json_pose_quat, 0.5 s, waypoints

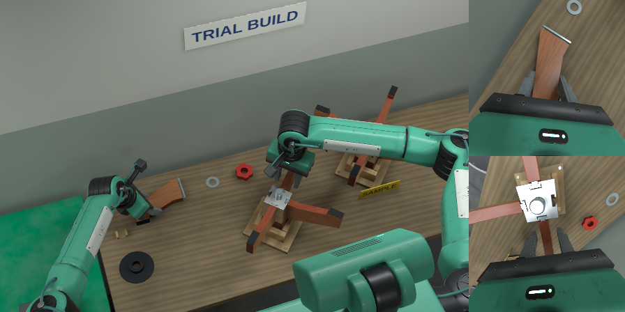R 611 -132 940, 0 -1 -100, 70 71 0, 42. L 720 212 821, 19 -50 -85, -93 -36 0, 49. Base. Camera -244 327 2368, 55 -20 -81, -32 -95 2
{"right": {"position": [0.611, -0.132, 0.940], "rotation": [0.003, 0.379, 0.925, -0.004], "gripper": 0.042}, "left": {"position": [0.720, 0.212, 0.821], "rotation": [0.157, 0.792, -0.544, 0.229], "gripper": 0.049}, "base": [0.000, 0.000, 0.000]}

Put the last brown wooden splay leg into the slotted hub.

{"right": {"position": [0.604, -0.123, 1.004], "rotation": [0.123, 0.126, 0.979, -0.101], "gripper": 0.050}, "left": {"position": [0.706, 0.205, 0.870], "rotation": [0.166, 0.798, -0.537, 0.216], "gripper": 0.040}}
